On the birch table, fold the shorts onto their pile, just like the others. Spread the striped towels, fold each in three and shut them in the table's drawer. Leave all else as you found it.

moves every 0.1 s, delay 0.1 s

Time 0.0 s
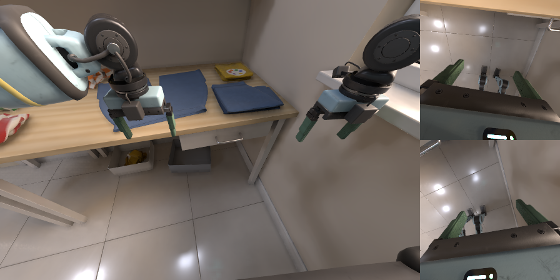C547 R578570319501600500600499509110e625496261 L460568321500600501600500510110e397525279 E495547

hold
E509499
E533496
E566491
E599487
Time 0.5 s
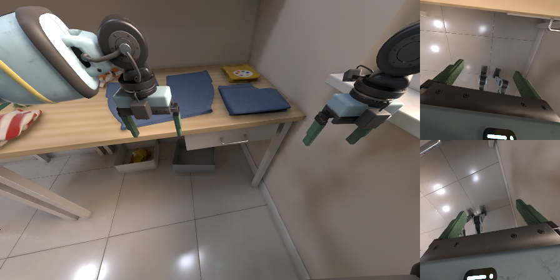C546 R584570313501600500600499501110e626496251 L467569324500600501600500502110e401525286 E500546

E621484
E629483
E622484
E600486
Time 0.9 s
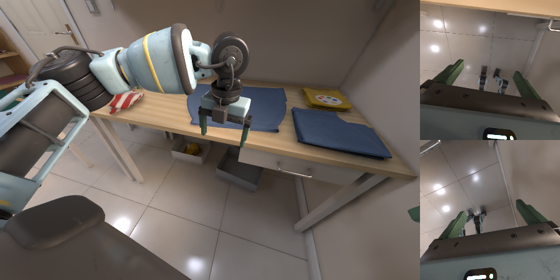C542 R615571254501600500584499446110e617498179 L523570327500600501585500447110e448527332 E533542

E565491
hold
hold
hold
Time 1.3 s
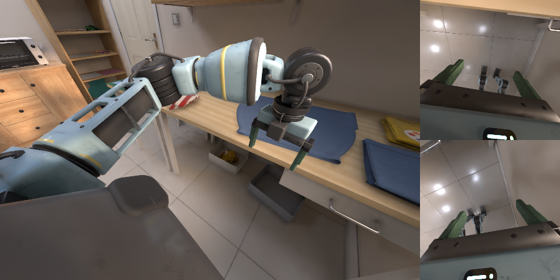C540 R618572228500600499571499429110e603498155 L544571320500600501571500430110e471527341 E545540

hold
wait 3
E489508
E463527
E429551
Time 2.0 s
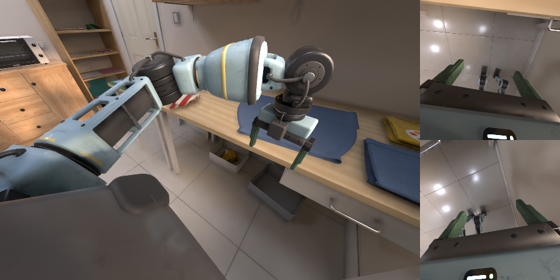C541 R618572231500600499572499430110e604498157 L542570321500600501572500431110e469527340 E544541

E400571
E385582
E389580
E410564
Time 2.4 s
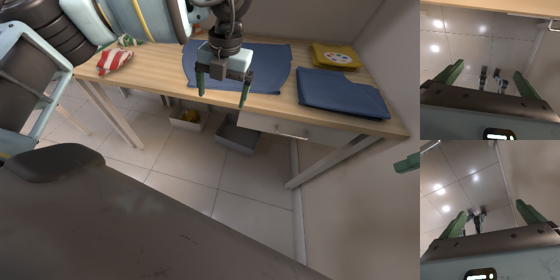C558 R608566282501600500594499466110e625493209 L502565334500600501594500466110e427522322 E520558

E445539
hold
hold
hold
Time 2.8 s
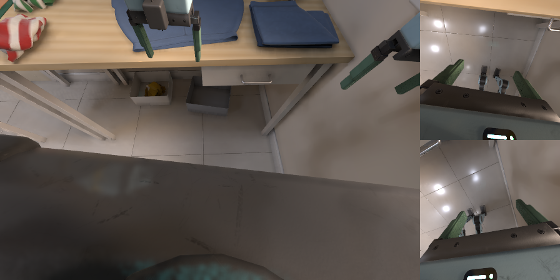C568 R593564309501600500599499490110e628490243 L478563334500600501600500490110e408519304 E506568

hold
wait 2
L492500495500499500500
L483499489500498500500
L474498484500496500500
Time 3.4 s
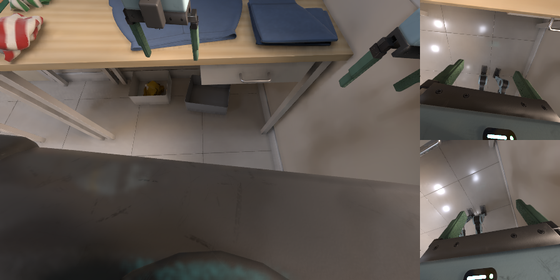C569 R593564310501600500600499490110e628490243 L476563333500600501600500491110e406519303 E506569

L469498480500495500500
L467498479500496500500
L466498479500496500500
L467498479499495500500
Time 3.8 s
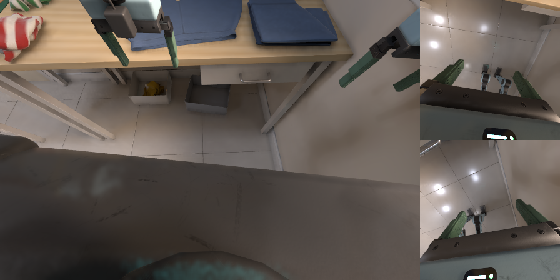C569 R593564310501600500600499490110e628490243 L461562323500600501600500498110e390521294 E506569

L467498478499495500500e471500476
L466498479500496500500e471499473
L467497479500496500500
L467497478499495500500
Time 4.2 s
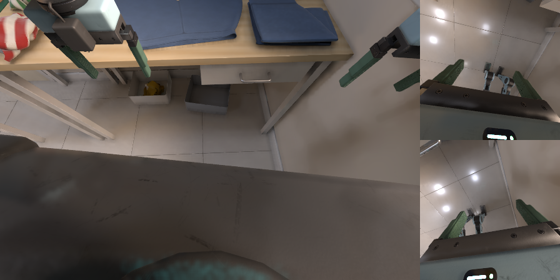C569 R593564310501600500599499490110e628490243 L448561315500600501600500505110e379521285 E506569

L466498479499495501500
L466498479500495501500
L467498479500496500500
L467498479499496500500
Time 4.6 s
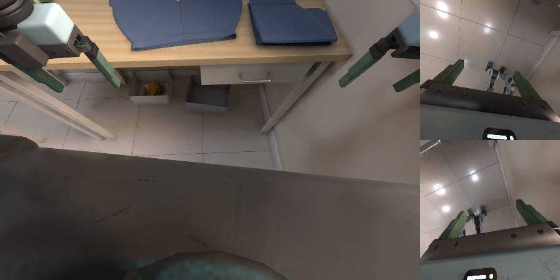C569 R593564310501600500600499490110e628490243 L434560305500600501599500512110e367524271 E506569

L467498479499495500500
L467498479500495500500
L466498479500496501500
L466498479500496501500
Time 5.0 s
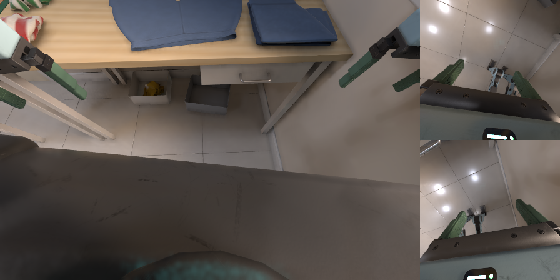C569 R593564310501600500600499490110e628490243 L419559296500600501598500519110e359528254 E506569

L467498479499495500500
L467498479499495500500
L467498479500495500500e495513460
L467498479500496500500e498513460
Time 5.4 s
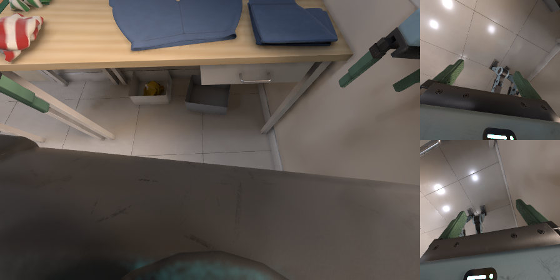C569 R593564310501600500600499490110e628490243 L404559286500600500597500526110e354533235 E506569

L468498479500496500500e501508461
Re499497501 L473498483500496501500e502501465
L480499488500497501500e503498474
L489500494e502499488
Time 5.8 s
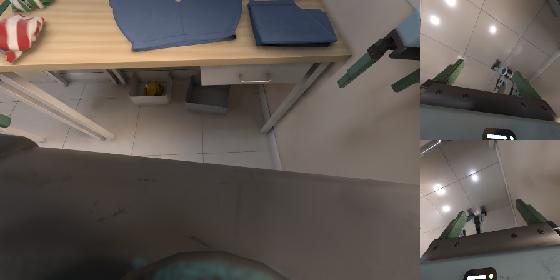C569 R593565310501600500600499490110e628490244 L391559277500600501595499532110e355537218 E506569

L496499498e501499496
hold
hold
E501498
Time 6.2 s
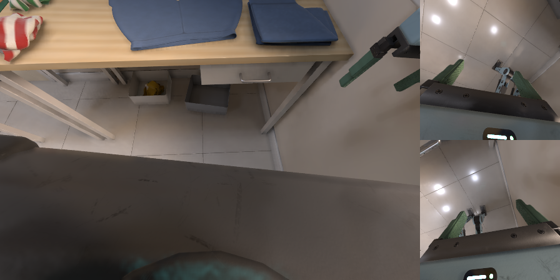C569 R593564310501600500599499490110e628490243 L388557275500600501594500533110e355535214 E506569

E511481
E529452
E547422
E557406
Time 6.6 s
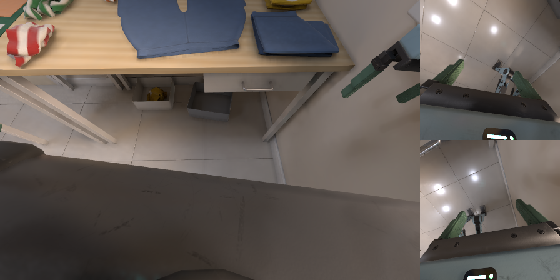C562 R597565301501600500599499483110e628492232 L390559281500600501596500527110e354537222 E510562

E554410
E538436
hold
hold
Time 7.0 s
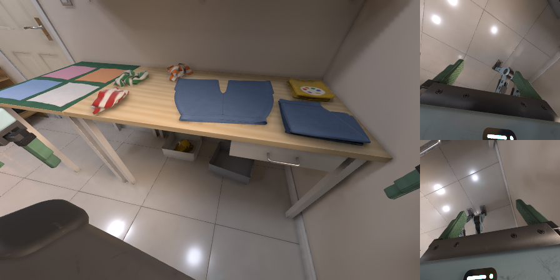C543 R609571276501600500593499464110e625497203 L402564297500600501600500507110e354543247 E521543

hold
hold
hold
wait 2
R500497500e500497500 L500498500e499493498
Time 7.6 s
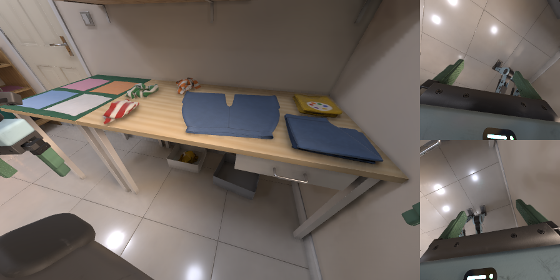C540 R610572273501600500592499461110e624498199 L404565299500600501600500504110e355544251 E523540

R500491500e499491499 L500492500e499481493
R500485500e498484499 L500486499e498470491
R500480500e497479499 L500480499e499464491
R500475500501500500500e496477498 L501475500e499464493
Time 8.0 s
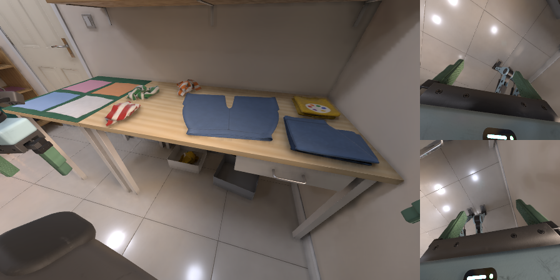C540 R610571274501600500592499461110e623498200 L404565301500600501600500504110e355538249 E523540

R500474500e496478497 L500475501500500499500e500468496
R500478500e497480499 L500480500e500473496
R500481500e498481500 L500482500e499475496
R500482500e498481500 L500481500e500475497
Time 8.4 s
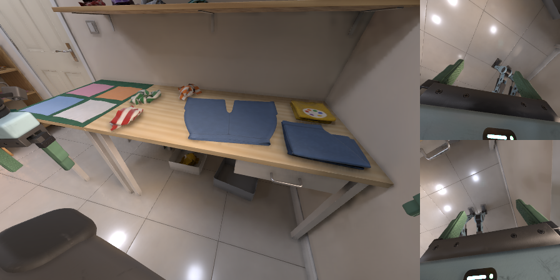C540 R611569276501600501592500461110e623498201 L405564303501600501600499504110e355535250 E523540

R500481500e498481500 L500480500e500475498
R500480500e498481500 L500481500e500475498
R500480500e498480500 L500481500e500475497
R500481500e498480500 L500480500e500475497
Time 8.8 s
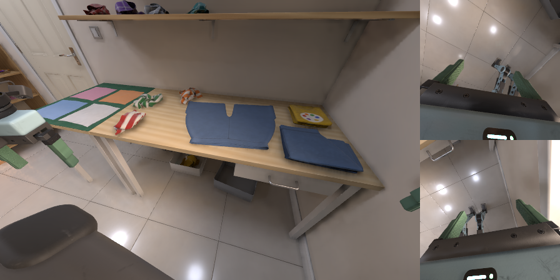C540 R612569278501600501592500461110e623498203 L406564305500600501600500504110e356533251 E523540

R500481500e498480500 L500481500e500475498
R500482500e498480501 L500482500e500474497
R500483500e498480501 L500483500e500472497
R500488500e498481503 L500487500e500471496
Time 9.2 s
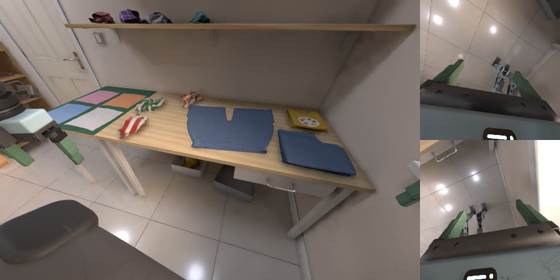C540 R613570281501600501592500461110e623499206 L407564307500600501600500504110e357531252 E523540

R500496500499500500500e499489503 L500494501e501478497
Le501490498
R500501500 L500500500
L500499500500500500500
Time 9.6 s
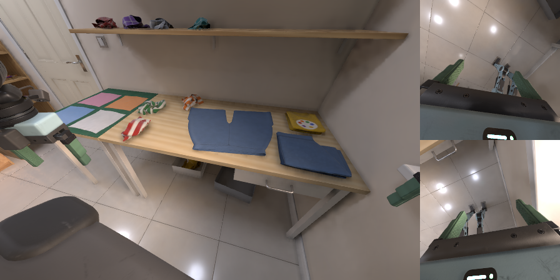C540 R614574283501600499592499462110e624499208 L408567309500600500600500504110e358527252 E523540

hold
hold
L502500502500497500500
L504502504500493500500
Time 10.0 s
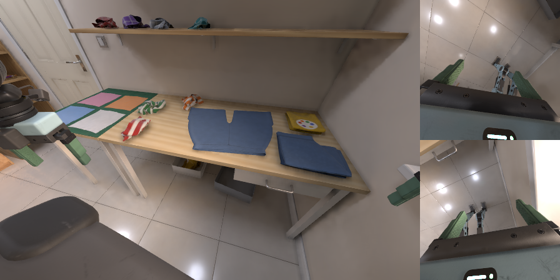C540 R614574283501600500592499461110e623499208 L408567310500600500600500506110e358527253 E523540

L507503508500488500500
L509504511500484500500
L510505512500482500500
L510505513500482500500
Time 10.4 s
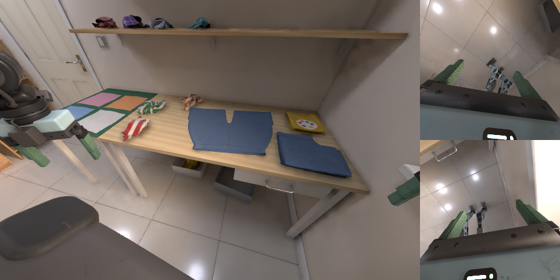C540 R614574283501600500592499461110e623499208 L411569313500600500597500524110e359528258 E523540

L510505512500482500500
L510505512500482500500
L510504512500482500500
L511505512500481500500
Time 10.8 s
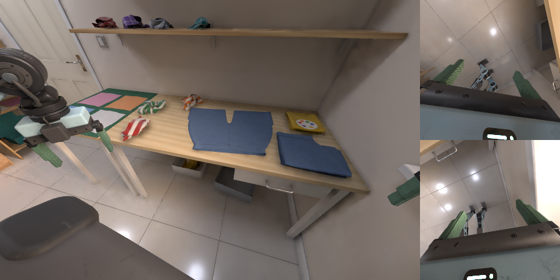C540 R614574283501600500592499461110e623499208 L416571320500600500585500553110e361533269 E523540

L511505511500481500500
L510505511499482500500
L510504511500482500500
L510505511500482500500
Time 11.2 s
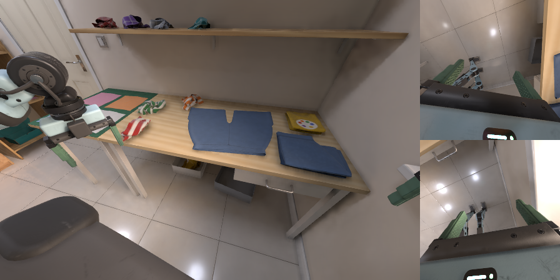C540 R614574283501600500592499461110e624499208 L421573325500600500566500575110e363540278 E523540

L510505511500482500500
L510505511500482500500
L510504510500482500500
L510504510500482500500
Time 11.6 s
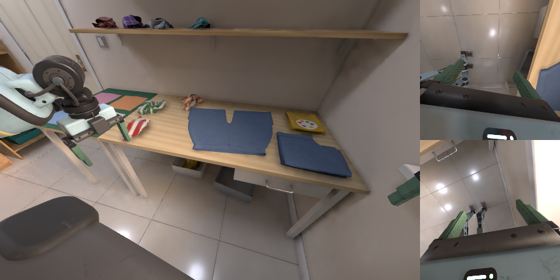C540 R614574283501600500592499461110e623499208 L424575329500600500546500589110e366545284 E523540

L510505510500482501500
L510505510500482501500
L510505510500482500500
L510505509500482500500
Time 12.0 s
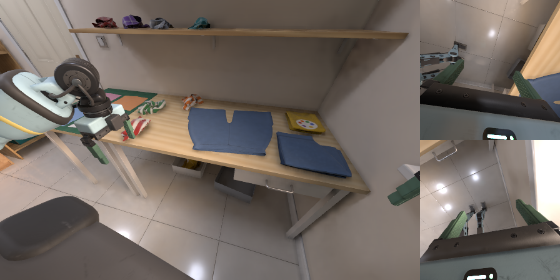C540 R614574283501600500592499461110e623499208 L429578334500600499515501599110e372553292 E523540

L510504509500482500500e508503510
L510504509500482500500e507499509
L510504509500482500500e506498508
L510505509500482500500
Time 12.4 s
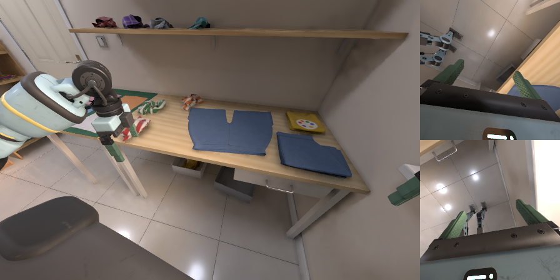C540 R614573283501600500592499461110e623499208 L433579338500600499491501600110e375553296 E523540

L510504509500482500500e508501509
L510504509500482500500e507499508
L510505509500481500500
L509505508500482500500
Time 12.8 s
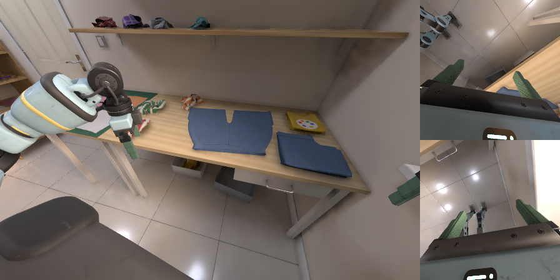C540 R614573282501600500592499461110e623498208 L438581342500600499463501593110e378553300 E523540

L509505508500482500500e509501508
L510504508500482500500e507497507
L510504508501482500500e509498508
L510505508501482501500e508502507
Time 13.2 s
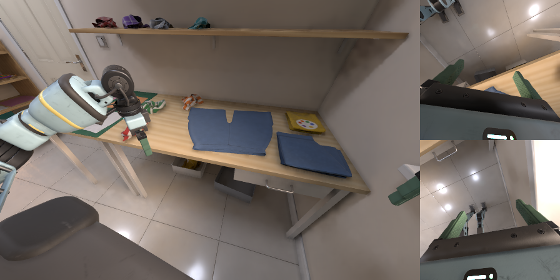C540 R614573283501600500592499461110e623499208 L442584346500600500436500577110e383554304 E523540

L510505507500482500500
L509504507500482500500
L509504507500482500500e508498507
L510504507500482500500e508496507
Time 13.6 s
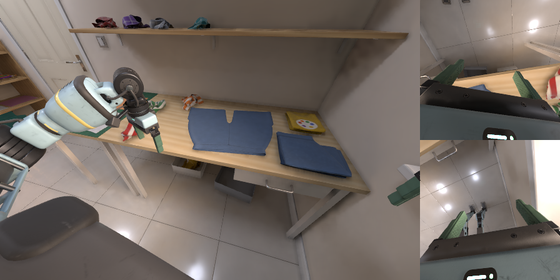C540 R614574283501600500592499461110e624499208 L446586349500600500419500559110e386555307 E523540

L508503506500484500500e506499505
L507503505500487500500
L504502503500492500500
hold
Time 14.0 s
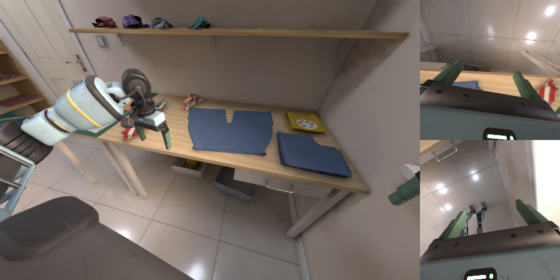C540 R614573282501600500592499461110e623499208 L449587351500600500408500539110e389554309 E523540

hold
L500500500
B503502500
B507505501
B511509502
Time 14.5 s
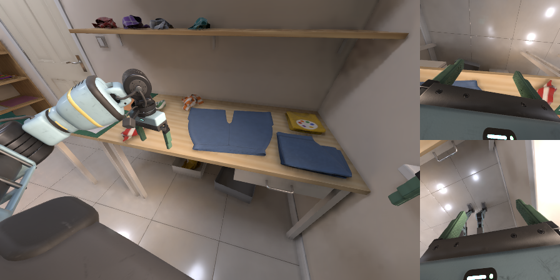C540 R614573283501600500592499461110e623499208 L450587351500600500408500538110e389554309 E523540

B516513503
B520516503
B524519504
B528522505
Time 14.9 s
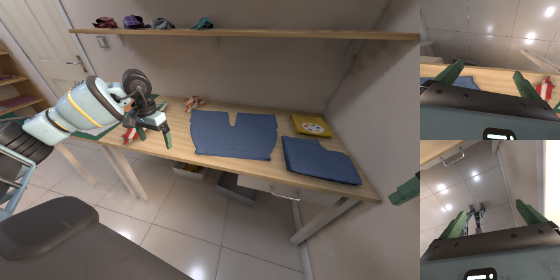C540 R614573283501600500592499461110e624499207 L450587351500600500408500538110e390554308 E523540

B532525506
B535528506
B537530506
B540532506
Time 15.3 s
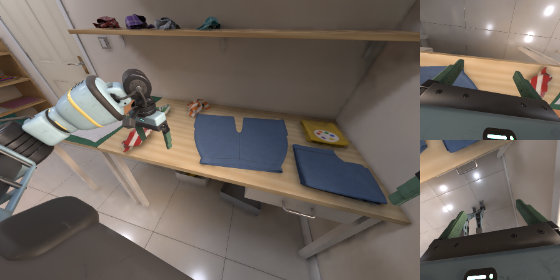C540 R614573283501600500592499461110e623499208 L450587351500600500408500538110e389554309 E523540

B543533507
B544535508
B546537508
B547537508
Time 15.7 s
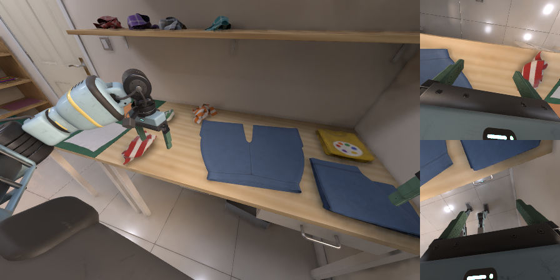C540 R614573283501600500592499461110e624499205 L449587351500600500408500538110e390554306 E523540

B548538508
B548538508
B548538508
B548538508
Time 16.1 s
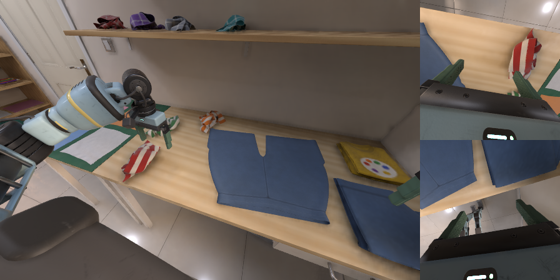C540 R614573282501600500592499461110e624499204 L450587351500600500408500538110e390554306 E523540

B547537508
B545536507
B544535507
B542533507
